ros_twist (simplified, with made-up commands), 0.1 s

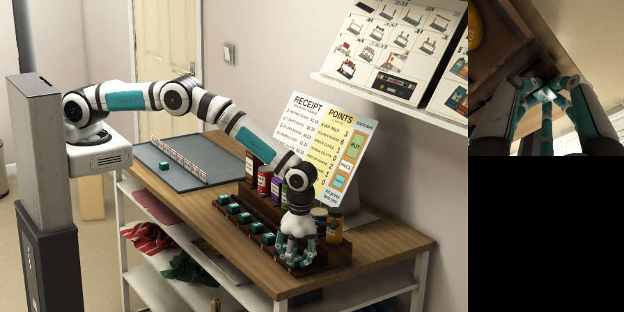R 443 -597 40, -2 1 -100, -100 7 2, 30, tips 0 -25 147, 23 -8 147, 11 19 147, -11 19 147, -21 -7 148. Base. Camera -550 -1974 1003, 46 81 -36, 87 -50 0

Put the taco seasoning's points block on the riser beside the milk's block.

twist: {linear: {x: 0.000, y: 0.000, z: 0.000}, angular: {x: 0.00, y: 0.00, z: 0.00}}
gripper: {position: 0.031}
thumb: {thumb_x: 0.000, thumb_y: -0.014, thumb_z: 0.003}
index: {index_x: 0.000, index_y: 0.000, index_z: 0.000}
middle: {middle_x: 0.018, middle_y: 0.005, middle_z: 0.002}
ring: {ring_x: -0.002, ring_y: 0.012, ring_z: 0.001}
little: {little_x: 0.000, little_y: 0.000, little_z: 0.000}
cmd_vel: {linear: {x: 0.000, y: 0.000}, angular: {z: 0.00}}
